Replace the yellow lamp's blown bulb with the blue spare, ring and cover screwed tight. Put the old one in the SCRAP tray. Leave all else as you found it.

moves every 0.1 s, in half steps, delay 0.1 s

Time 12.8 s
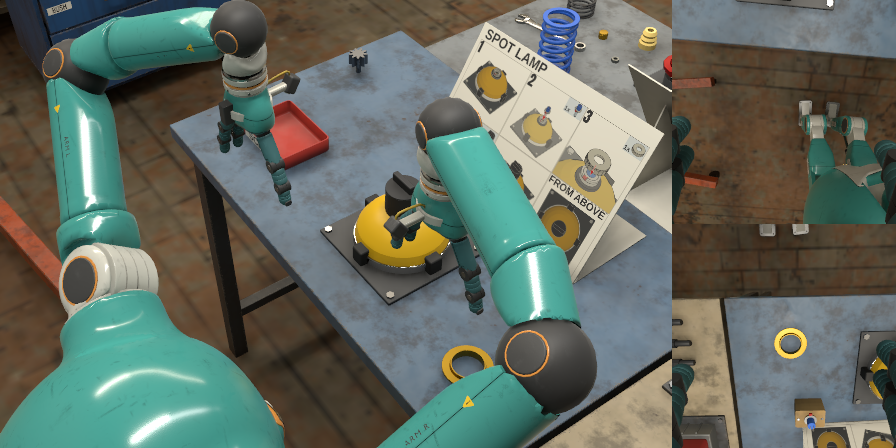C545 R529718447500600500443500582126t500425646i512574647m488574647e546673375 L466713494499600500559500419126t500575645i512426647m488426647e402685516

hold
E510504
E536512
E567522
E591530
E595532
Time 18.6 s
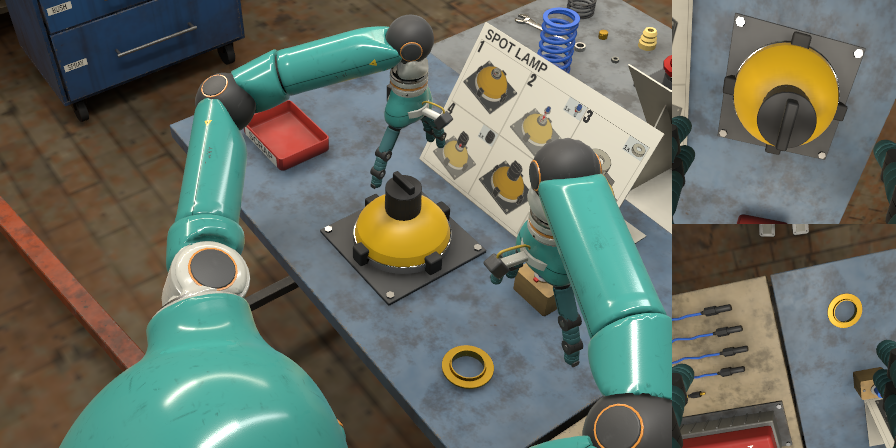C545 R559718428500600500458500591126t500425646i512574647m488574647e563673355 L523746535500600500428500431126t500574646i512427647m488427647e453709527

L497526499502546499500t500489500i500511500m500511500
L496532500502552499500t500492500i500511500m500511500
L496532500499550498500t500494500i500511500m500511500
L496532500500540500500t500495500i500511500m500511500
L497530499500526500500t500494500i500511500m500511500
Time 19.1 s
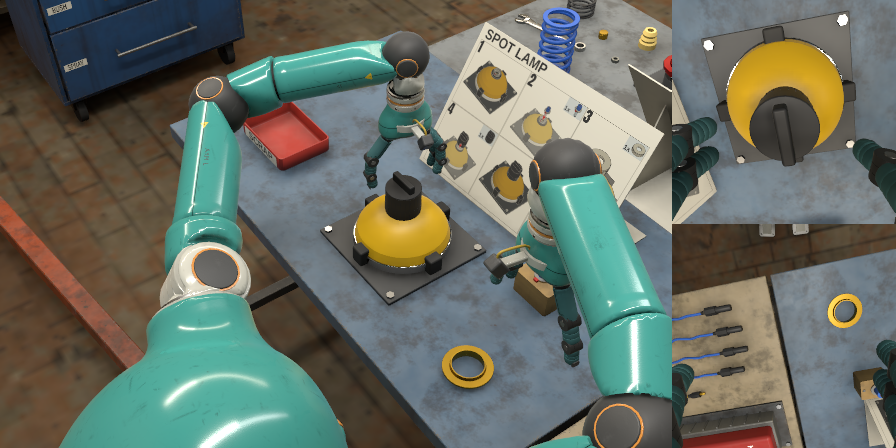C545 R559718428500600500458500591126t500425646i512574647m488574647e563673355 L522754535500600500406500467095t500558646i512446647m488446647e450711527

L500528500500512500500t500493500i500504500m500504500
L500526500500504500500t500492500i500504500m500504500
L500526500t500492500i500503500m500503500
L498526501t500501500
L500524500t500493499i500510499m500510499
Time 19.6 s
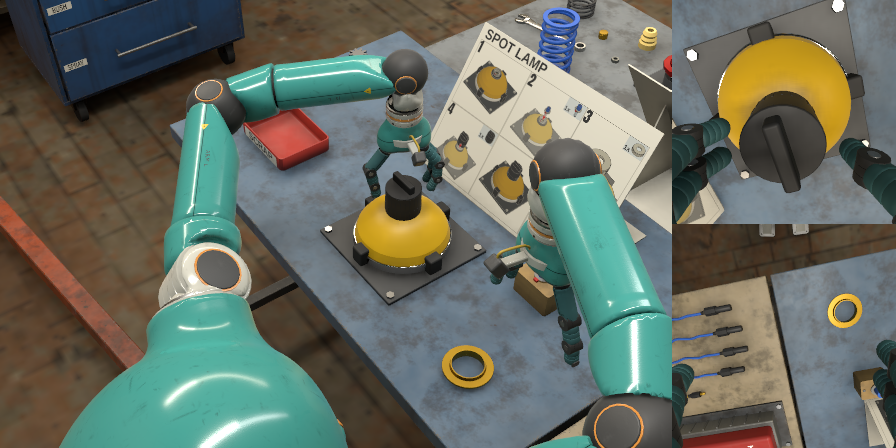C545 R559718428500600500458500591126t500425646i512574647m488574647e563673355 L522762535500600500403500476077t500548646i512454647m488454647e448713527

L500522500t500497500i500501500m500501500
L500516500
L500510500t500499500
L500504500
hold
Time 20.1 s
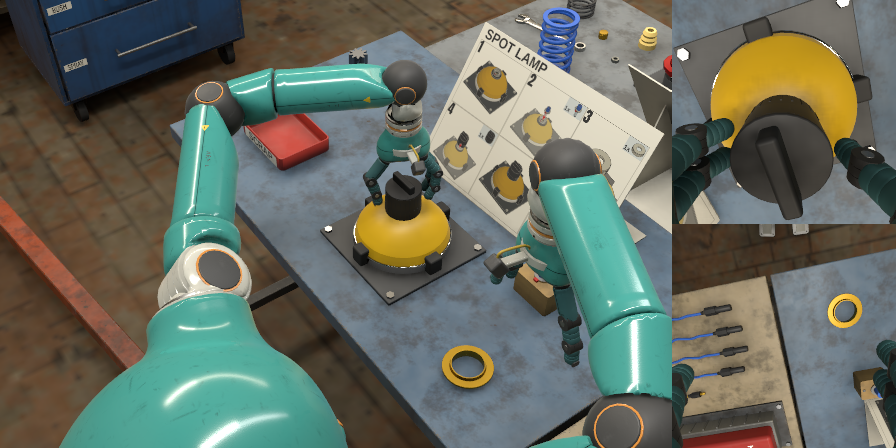C545 R559718428500600500458500591126t500425646i512574647m488574647e563673355 L521766535500600500403500475072t500545646i512456647m488456647e448714528

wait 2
Lt500492500i500508500m500508500
Lt500488500i500512500m500512500
Lt500488500i500512500m500512500
Lt500498499i500502499m500502499
Lt500489497i500507498m500508498
Lt500480495i500514497m500515497
Lt500476494i500518497m500519497
hold
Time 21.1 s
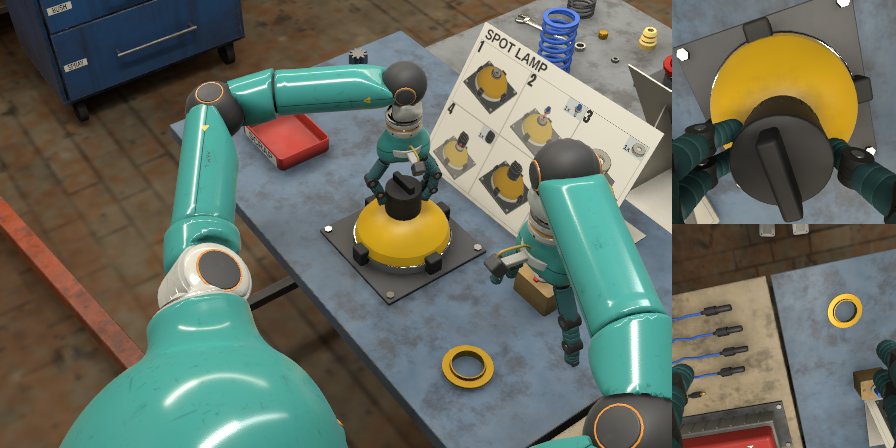C545 R559718428500600500458500591126t500425646i512574647m488574647e563673355 L521766535500600500403500475056t500537645i512464646m488463646e448714528

L500498500500476500500t500475493i500520496m500521496
L500498500500432500500
L500498500498400501500i500519496
L500498500497390499500
L500498500498388501500
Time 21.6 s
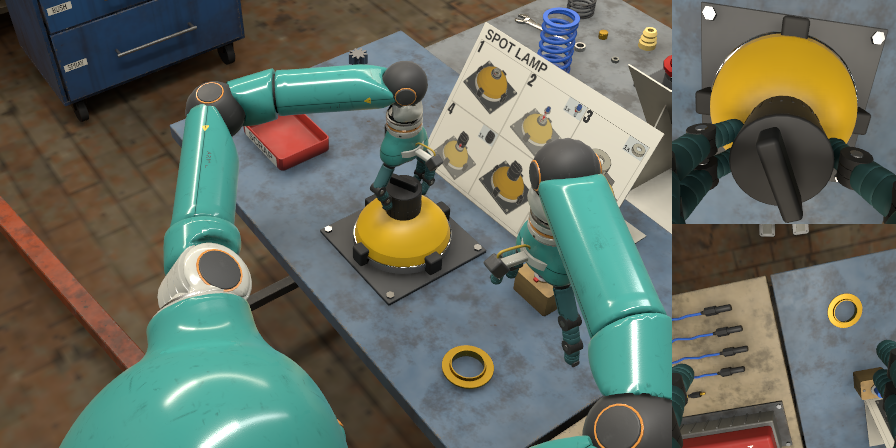C545 R559718428500600500458500591126t500425646i512574647m488574647e563673355 L522766535500600500429500430056t500536645i512464646m488463647e448714528

L500498500498388501500
L500498500498390501500
L498498501498390501500e499490498
L498498501498388501500
L498498501497390499500
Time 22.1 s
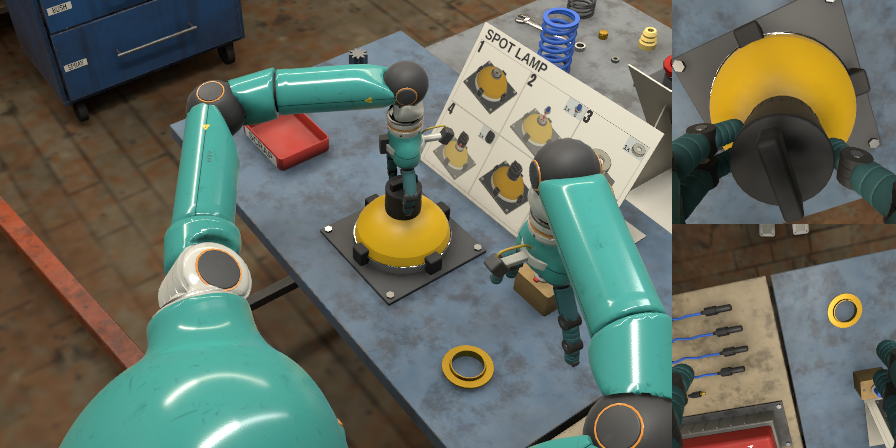C545 R559718428500600500458500591126t500425646i512574647m488574647e563673355 L522766535500600500525500403056t500536645i512464646m488463647e448713527

L498498501497390499500
L497498499497390499500
L499498498497390499500
L499496498497390499500
L499496498497390499500
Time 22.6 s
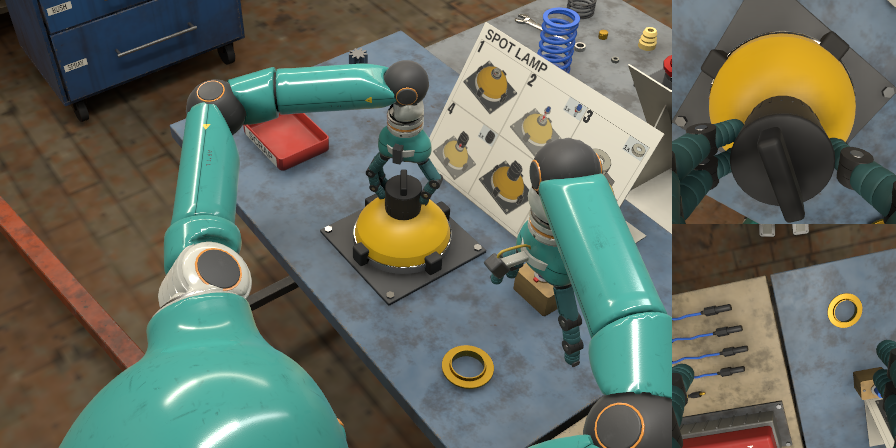C545 R559718428499600500458500591126t500425646i512574647m488574647e563673355 L522766535500600501596500472055t500537645i512464646m488464646e448713527

L499496498497390499500
L499496498497392499500e499492498
L499496498497390499500
L499496498499390498500
L499496498499390498500
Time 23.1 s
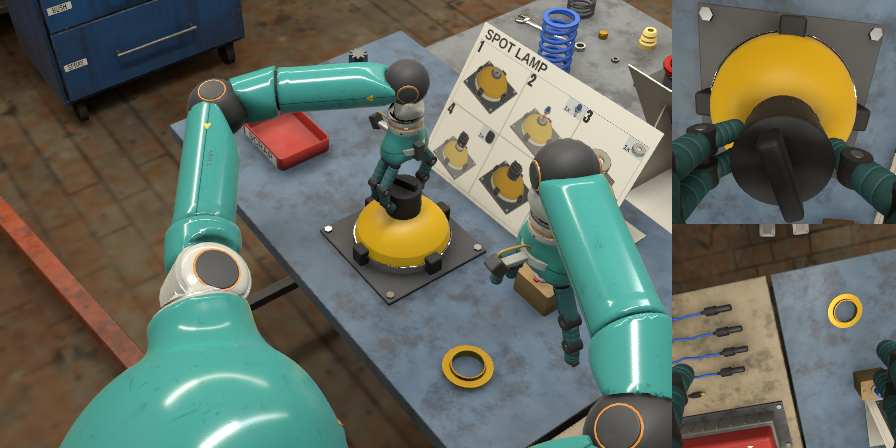C545 R559718428499600500458500591126t500425646i512574647m488574647e563673355 L522766535499600500573501569055t500537645i512464646m488464646e449713527

L499496498499390498500
L499496498499392498500
L501496497499392498500
L501496497500390500500
L501496497500390500500e499492498
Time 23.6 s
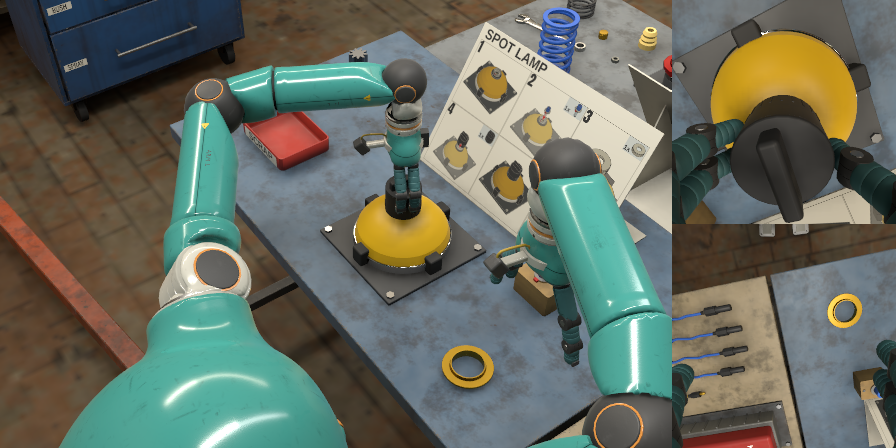C545 R559718428500600500458500591126t500425646i512574647m488574647e563673355 L522766535500600500479500598055t500536645i512464646m488464646e448712527

L501496497498390501500
L502496499497390499500
L502496499500390500500
L500496500500416500500
L500496500500460500500
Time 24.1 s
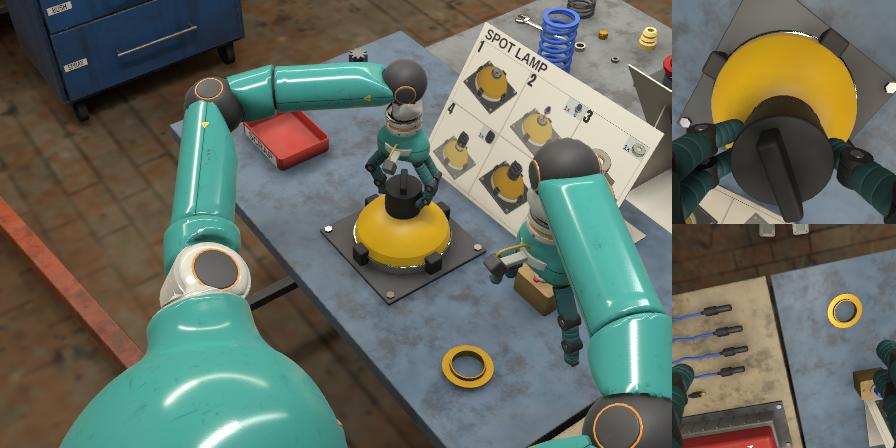C545 R559718428500600500458500591126t500425646i512574647m488574647e563673355 L521766535500600500406500534055t500537645i512464646m488464646e448712527

L500496500500488500500
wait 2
Lt500487498i500510499m500510499
Lt500501500i500501500m500501500
Lt500502500i500499500m500499500
Lt500502500i500497500m500497500
L500498500t500503500i500496500m500496500
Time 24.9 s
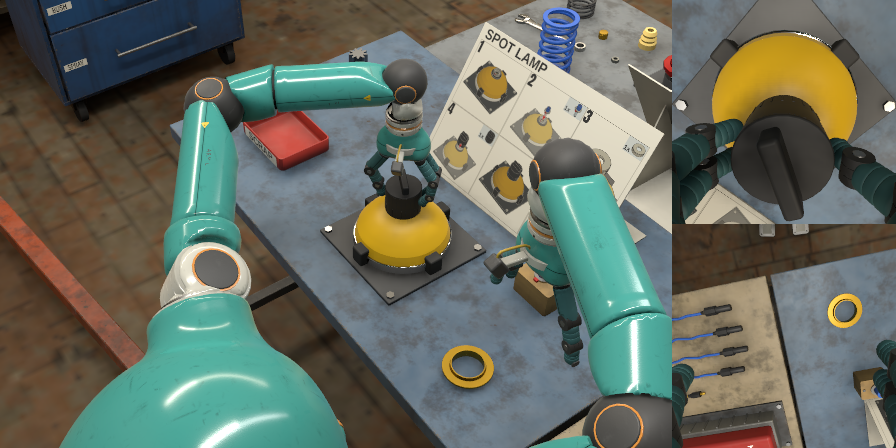C545 R559718428500600500458500591126t500425646i512574647m488574647e563673355 L522765535500600500403500524059t500539645i512463647m488462647e448711527

Lt500504500i500495500m500495500
Lt500504500m500497500
hold
Lt500501500
hold
L500500500500524500500
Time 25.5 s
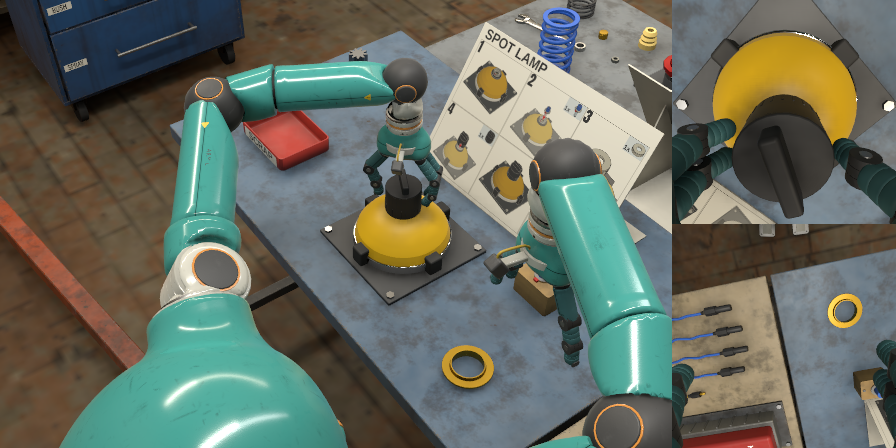C545 R559718428499600500458500591126t500425646i512574647m488574647e563673355 L522765535500600500403500524069t500544645i512458647m488458647e448711527

L500500500500566500500
L500500500502594499500
L500500500502602499500
L501500502502602499500e502494499
L501500502500602500500
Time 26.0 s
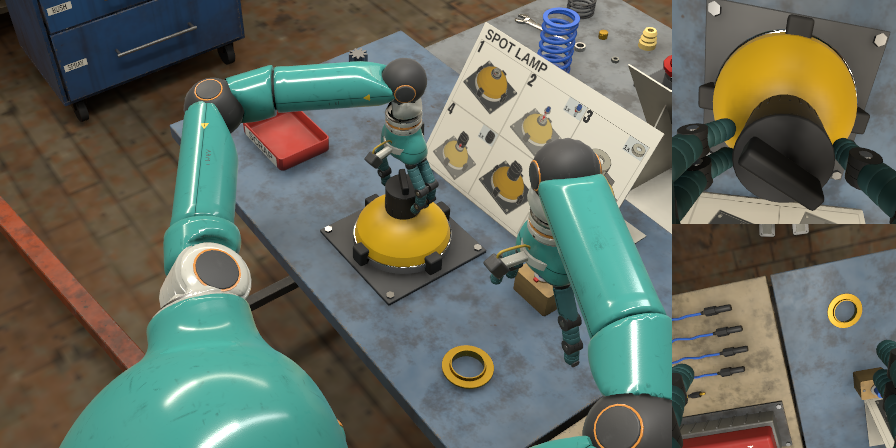C545 R559718428500600500458500591126t500425646i512574647m488574647e563673355 L522765535501600500442500581069t500543645i512458647m488458647e448712527

L500500500502604499500
L500502500503606501500
L500500500503604501500
L500500500502602499500
L502500499502604499500
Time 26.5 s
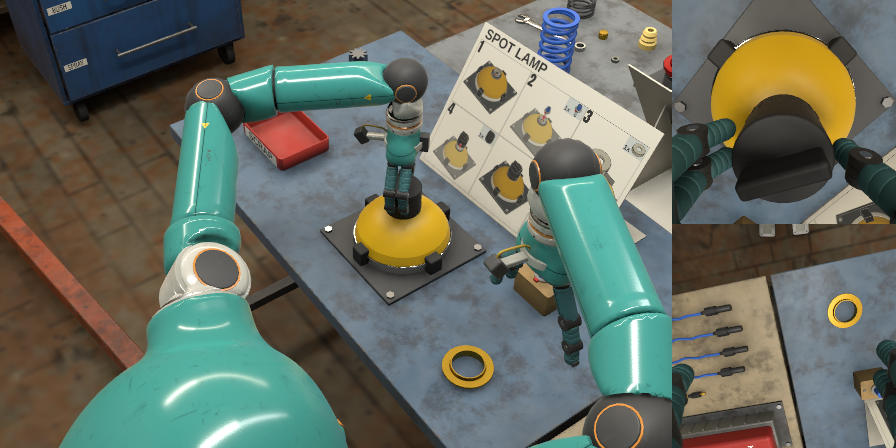C545 R559718428499600500458500591126t500425646i512574647m488574647e563673355 L522765535500600500535500594069t500543645i512458647m488458647e448712527

L500500500500606500500
L500500500500604500500
L500500500502602499500e497496499
L501500497502602499500
L501498497502604499500
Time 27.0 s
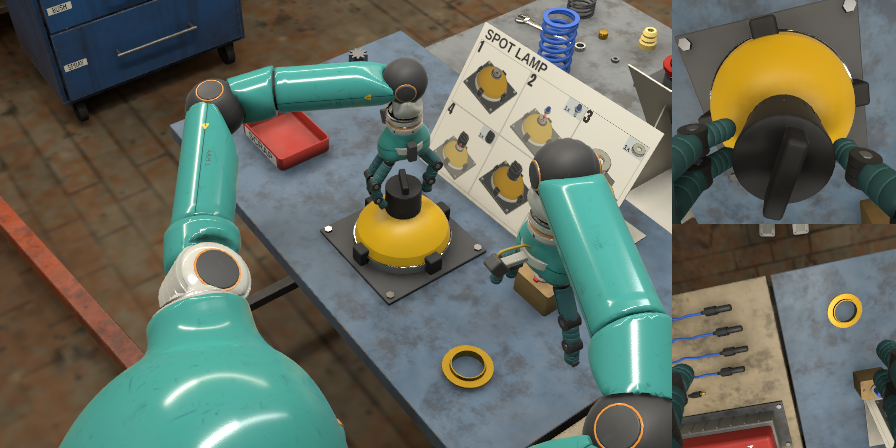C545 R559718428500600500458500591126t500425646i512574647m488574647e563673355 L522765535500600500597500523069t500543645i512458647m488458647e448713527

L500500500503604501500
L500500500503604501500
L500500500502604499500
L500500500502604499500
L498500501500580500500
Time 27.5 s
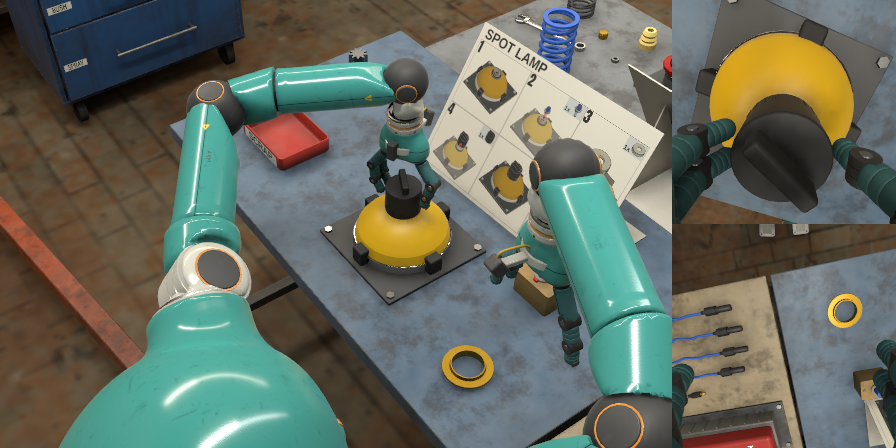C545 R559718428500600500458500591126t500425646i512574647m488574647e563673355 L522765535500600500573500432069t500543645i512458647m488458647e448713527

L500500500500538500500
L500500500500510500500
hold
hold
Lt500491500i500508500m500508500
Lt500497500i500502500m500502500
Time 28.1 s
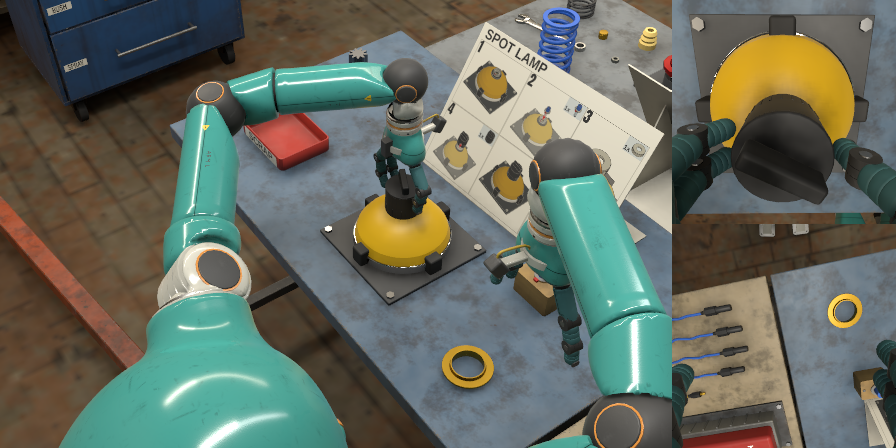C545 R559718428500600500458500591126t500425646i512574647m488574647e563673355 L522765535500600500552500414068t500543645i512458647m488458647e448714528

Lt500489499i500508499m500508499
Lt500501500i500505500m500505500
Lt500501500m500501500
Lt500491499i500506499m500506499
Lt500480496i500512498m500513498
Lt500473493i500518496m500519496
L500500500500476500500e499492498
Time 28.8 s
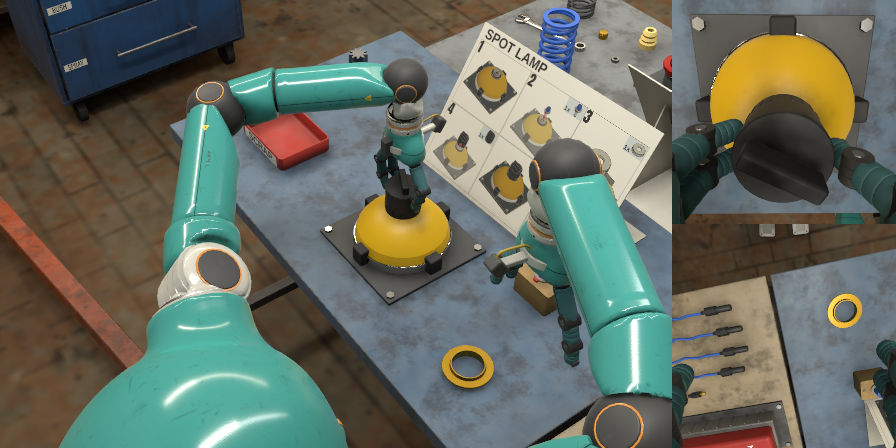C545 R559718428500600500458500591126t500425646i512574647m488574647e563673355 L522765535500600500552500415057t500537645i512464646m488463647e448714528

L500498500500434500500t500474493i500520496m500520496
L500498500500406500500
L500498500497398499500
L500498500497396499500
L500498500498396501500
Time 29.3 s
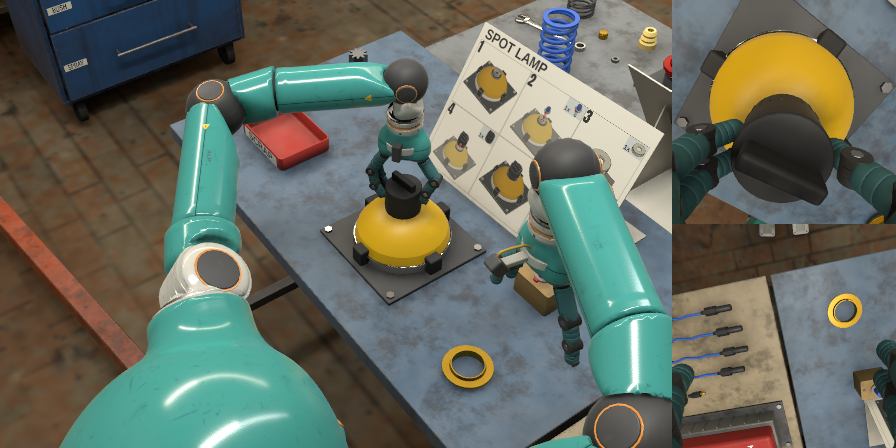C545 R559718428500600500458500591126t500425646i512574647m488574647e563673355 L522765535500600500595500469056t500537645i512464646m488464646e448713527

L500498500498396501500
L498498501497396499500
L498498501499394498500e497494499
L500498500500396500500
L500498500498396501500
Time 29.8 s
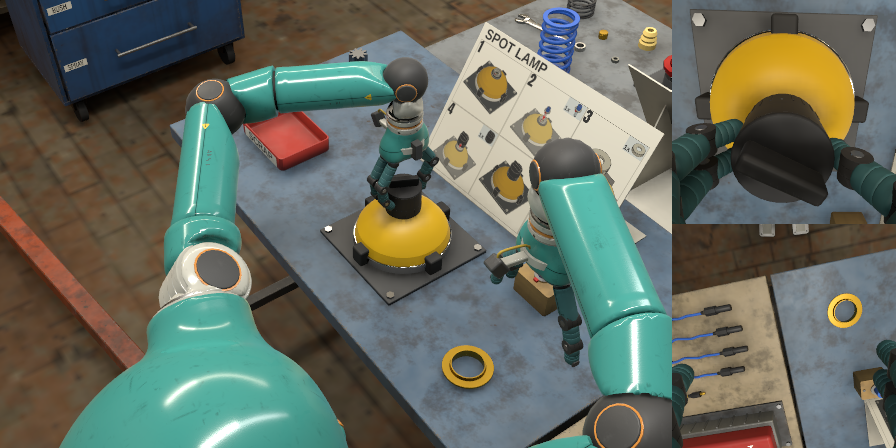C545 R559718428500600500458500591126t500425646i512574647m488574647e563673355 L522765535500600500578500562056t500537645i512464646m488464646e448713527

L500498500497396499500
L499498498498394501500
L499498498498396501500e499492498
L499498498498396501500
L499498498499396498500
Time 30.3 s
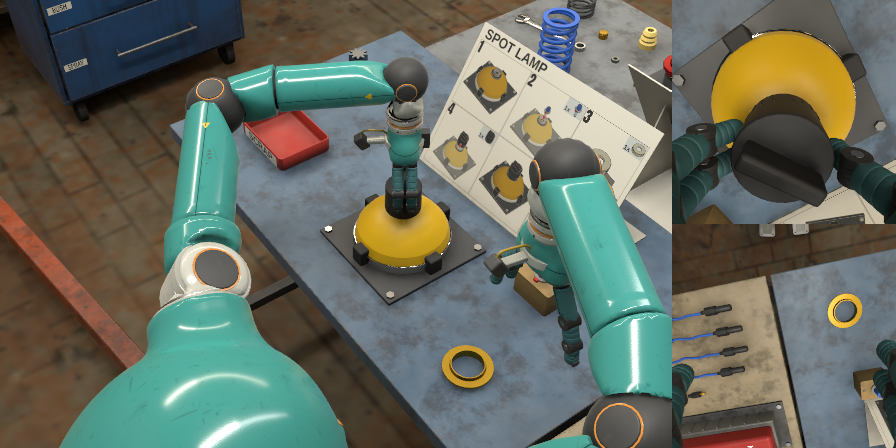C545 R559718428499600500458500591126t500425646i512574647m488574647e563673355 L522765535500600500492500600056t500537645i512464646m488464646e448712527

L499498498499396498500
L499498498497396499500
L499498498496396500500
L499498498497396499500
L502496499498418501500
